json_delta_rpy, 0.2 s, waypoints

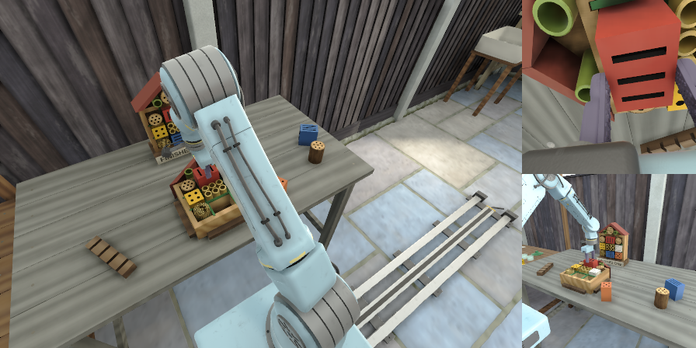R 604 5 125, 0 0 -100, -100 -1 0, 47. Base. Camera 8 143 715, 57 -35 -74, -53 -85 0

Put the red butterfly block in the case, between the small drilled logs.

{"arm": {"position": {"x": -0.2, "y": 0.2, "z": -23.6}, "rotation": {"roll": 0.2, "pitch": 0.0, "yaw": 0.5}, "grip": 0.51}, "base": {"forward": 0.0, "left": 0.2, "turn_left": 0.0}}
